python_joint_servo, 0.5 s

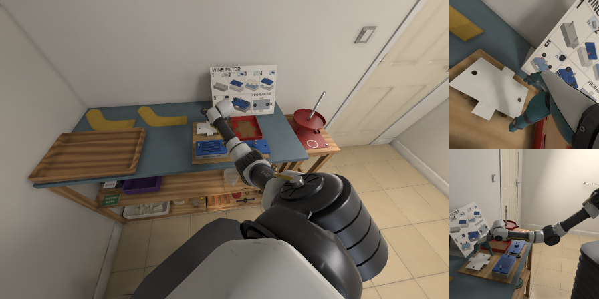R joints 35 23 63 4 -64 26, 591 -484 846, 0 0 -100, 83 -56 0, 96, tips 15 -12 123, 23 106 124, 6 106 125, -10 40 66, -21 38 59. Torso joints 360. Base. Head -41 50. Camera 65 -55 1455, 47 -42 -78, -65 -76 2
arm.servo_j([0.609, 0.406, 1.101, 0.070, -1.119, 0.457])
arm.gripper.move(0.096)
arm.move_thumb(0.015, -0.012, 0.123)
arm.move_index(0.023, 0.106, 0.124)
arm.move_middle(0.006, 0.106, 0.125)
arm.move_ring(-0.010, 0.040, 0.066)
arm.move_little(-0.021, 0.038, 0.059)
torso.move(0.360)
base.move(0.000, 0.000, 0.000)
head.move(-0.711, 0.868)

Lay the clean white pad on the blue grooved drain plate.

arm.servo_j([0.607, 0.399, 1.067, 0.062, -1.083, 0.459])
arm.move_middle(0.006, 0.107, 0.125)
arm.move_ring(-0.010, 0.040, 0.065)
arm.move_little(-0.021, 0.039, 0.059)
